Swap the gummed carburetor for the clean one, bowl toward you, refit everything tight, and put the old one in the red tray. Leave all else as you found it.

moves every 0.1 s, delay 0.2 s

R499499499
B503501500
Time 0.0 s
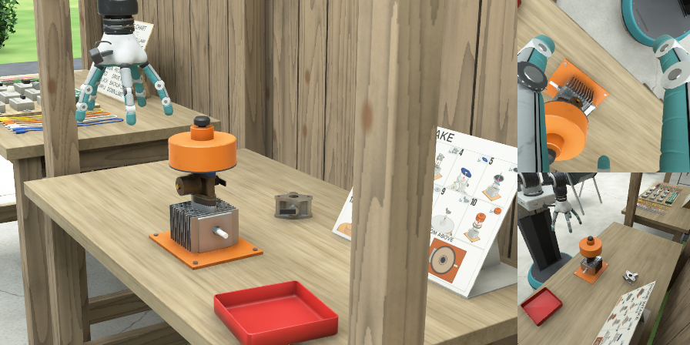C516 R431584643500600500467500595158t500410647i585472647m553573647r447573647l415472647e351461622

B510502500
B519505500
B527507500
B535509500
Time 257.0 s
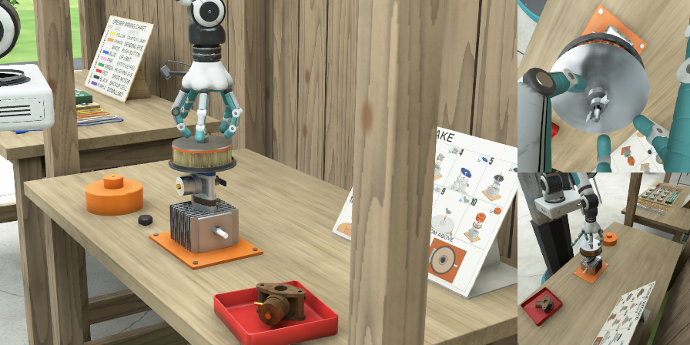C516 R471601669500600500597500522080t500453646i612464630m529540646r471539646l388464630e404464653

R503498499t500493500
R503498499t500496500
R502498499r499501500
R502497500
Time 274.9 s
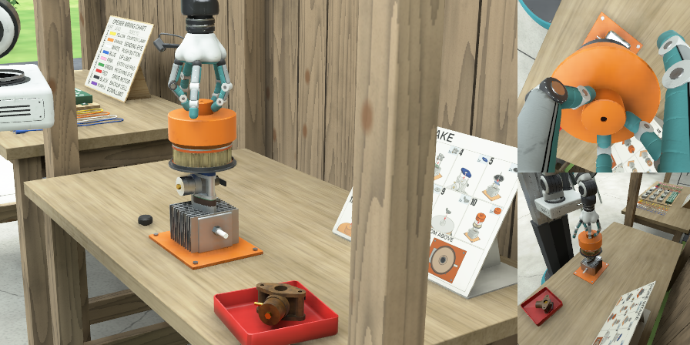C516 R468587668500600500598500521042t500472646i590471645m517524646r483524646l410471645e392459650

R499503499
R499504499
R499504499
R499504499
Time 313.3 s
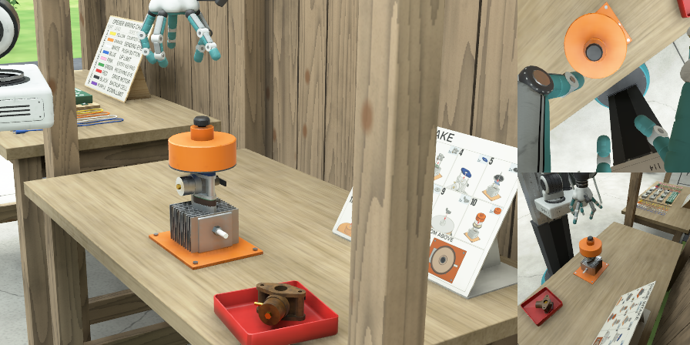C516 R455562666500600499412500453079t500452647i612463629m528538646r472538647l389464631e366456644

hold
hold
hold
hold
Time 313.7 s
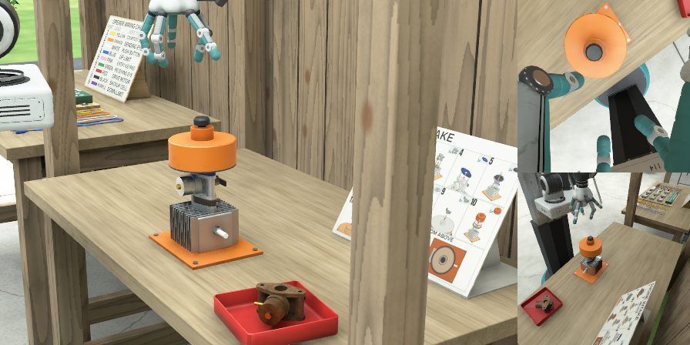C516 R455562666500600499412500453079t500452647i612463629m528538646r472538647l389464631e366456644

done
